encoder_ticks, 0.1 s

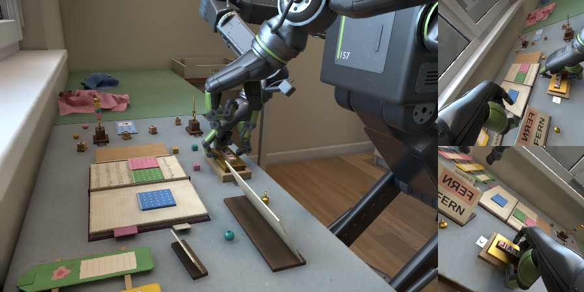R joints 98 15 -121 120 -138 72 -58, 412 -2 25, 2 8 -100, 100 1 2, 27, tips 12 21 105, 17 81 107, 7 45 62, -11 43 56, -22 42 51. L joints 119 52 -122 113 90 -40 21, 475 159 151, -1 -1 -100, -76 65 0, 14, tips 15 -26 125, 15 -68 125, 6 -43 74, -10 -40 66, -22 -39 60. Torso joints 347. Base. Camera 682 649 330, -33 -87 -36, -94 34 2
3165,2223,671,3411,479,2872,1387,27,12,21,105,17,81,107,7,45,62,-11,43,56,-22,42,51,3398,2638,657,3334,3077,1593,2291,14,15,-26,125,15,-68,125,6,-43,74,-10,-40,66,-22,-39,60,347,0,0,2048

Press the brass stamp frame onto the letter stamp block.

3143,2219,655,3394,461,2865,1393,12,18,47,97,21,49,93,7,45,62,-11,43,56,-22,41,51,3397,2636,658,3330,3082,1593,2287,15,15,-26,124,15,-68,125,6,-43,74,-10,-40,66,-21,-39,59,346,0,0,2048
